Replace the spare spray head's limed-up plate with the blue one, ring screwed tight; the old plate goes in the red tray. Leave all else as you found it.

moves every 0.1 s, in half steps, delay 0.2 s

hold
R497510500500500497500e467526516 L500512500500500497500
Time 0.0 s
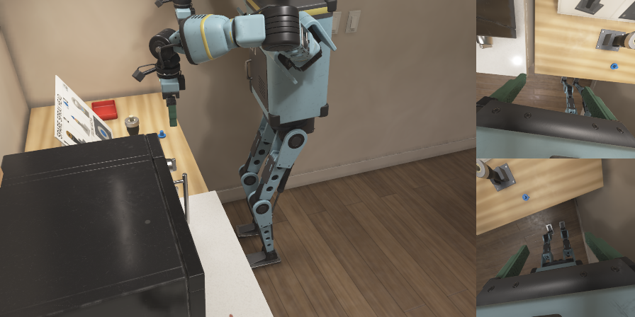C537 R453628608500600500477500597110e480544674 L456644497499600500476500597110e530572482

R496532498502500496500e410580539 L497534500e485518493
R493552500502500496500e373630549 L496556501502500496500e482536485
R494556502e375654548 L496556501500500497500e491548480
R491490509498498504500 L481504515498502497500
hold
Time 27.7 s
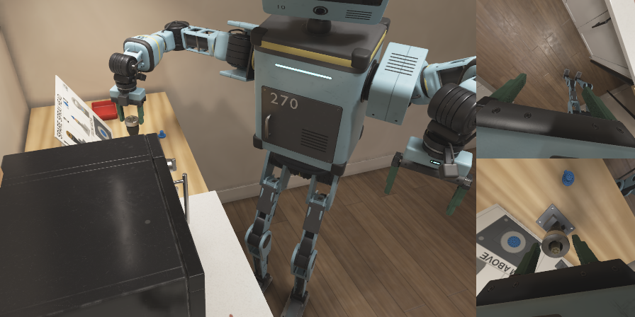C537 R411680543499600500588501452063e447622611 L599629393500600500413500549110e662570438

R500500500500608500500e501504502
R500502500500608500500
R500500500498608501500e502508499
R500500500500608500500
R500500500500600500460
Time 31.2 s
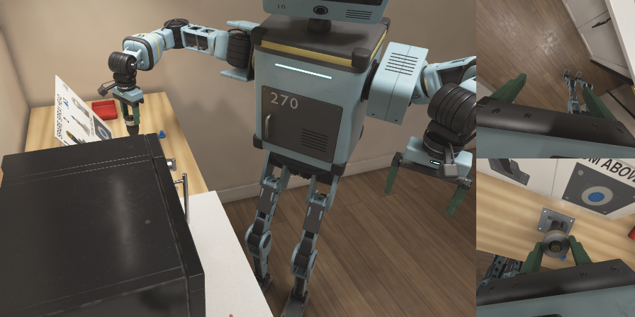C537 R411679542500600500420500560050e447620611 L599629393500600500413500549110e662570437

R504434495e498504497
R517430471
R532444444
R545468415
R556496398
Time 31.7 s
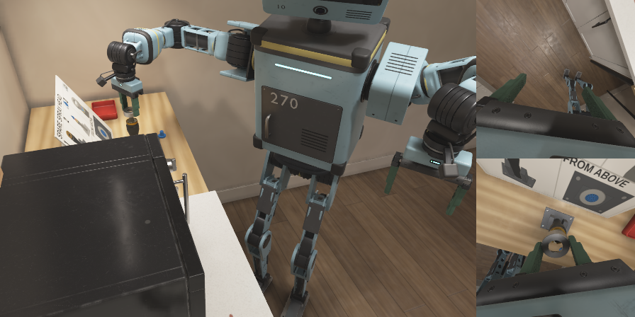C537 R413667538500600500420500560050e444619608 L599629393500600500413500549110e662570437

R556530398
R547560411
R530592442
R514614471498500501500
R503624491
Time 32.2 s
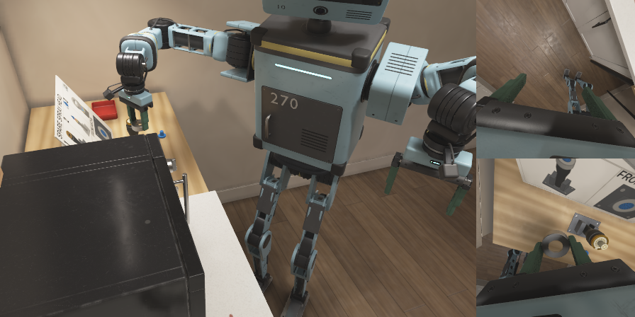C537 R427674514500600501420500560050e432615590 L599629392500600500413500549110e662570437

R499624498
R498610501
R497588502
R497560502e492504479
R500536503
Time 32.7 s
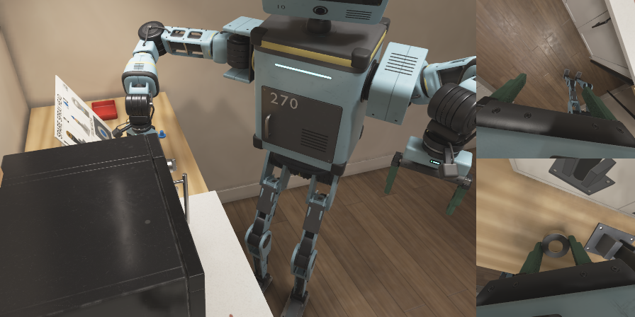C537 R428705511500600500420500560050e429618581 L599629393500600500413500549110e662570437

R498514501
R501504502500500500518
hold
R500502500
hold
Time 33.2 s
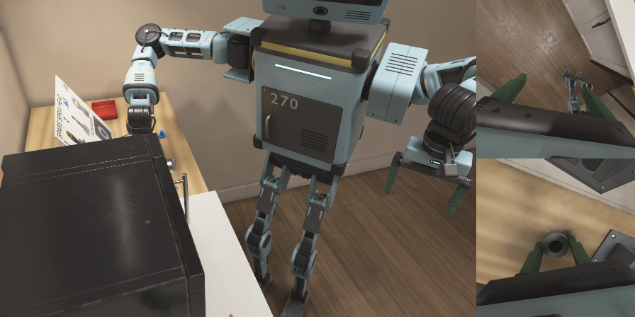C537 R428711512500600500420500560061e429618579 L599629393500600500413500549110e662570437

hold
hold
R497470502
R492440506500502500469
R478424520500506500500
R461422535502508499500
